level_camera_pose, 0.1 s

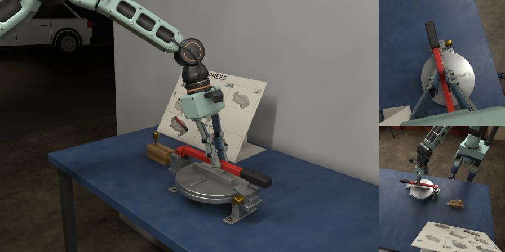R 88 377 870, 31 94 -13, -71 14 -69, 17. Base. Camera 1363, 1 32 95, 100 -3 0
R522594468531594487429514431017 B500500500

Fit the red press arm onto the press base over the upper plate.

R522595468529595485429511431000
